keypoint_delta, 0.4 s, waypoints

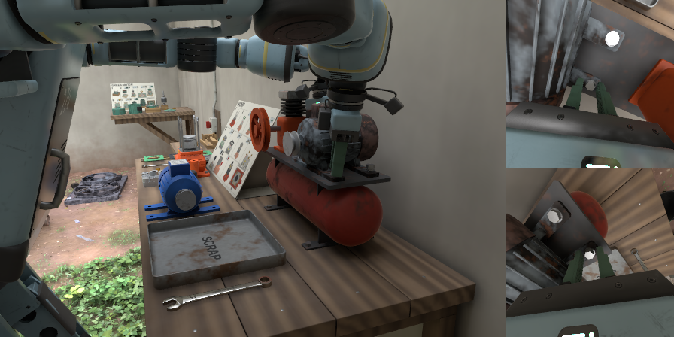R 160 186 691, -5 98 17, -13 16 -98, 25. L 182 185 880, 5 99 -16, -45 16 88, 25. Base. Camera 378, -1 26 97, 100 2 0

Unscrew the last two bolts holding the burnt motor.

R499500501514502495488499502 L500499500512501503488501495 B500500500
